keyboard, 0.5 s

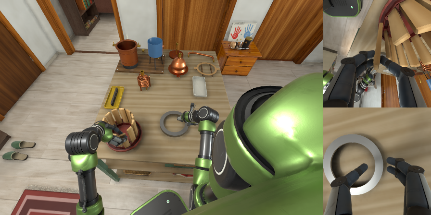R 157 767 471, 5 93 37, 99 1 -17, 43, tips 0 -30 146, 12 29 147, -12 30 146. L -187 636 307, 44 87 24, -45 -1 89, 6, tips 0 11 144, 12 -11 146, -12 -12 146. Base. Head -32 53. Camera 1594, 0 80 60, 100 0 0

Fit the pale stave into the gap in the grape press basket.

R> d1 f1 s1 x1 L> a1 f1 w2 x6 thumb 0 1 2 index 0 1 -1
